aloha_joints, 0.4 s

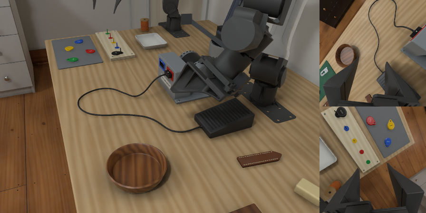R joints -21 -8 119 57 74 89, 352 -318 113, 28 18 -94, 92 -34 21, 75. L joints -30 -26 139 44 64 92, 322 322 114, 53 -20 -82, -78 -49 -39, 71. Camera 578 800 439, -31 -75 -58, -93 38 1
[-0.531, -0.457, 2.420, 0.767, 1.118, 1.602, 0.95, -0.367, -0.141, 2.080, 0.993, 1.297, 1.554, 1.00]

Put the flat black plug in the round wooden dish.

[-0.419, -0.371, 2.272, 0.898, 1.173, 1.410, 0.85, -0.367, -0.141, 2.080, 0.993, 1.297, 1.554, 1.00]
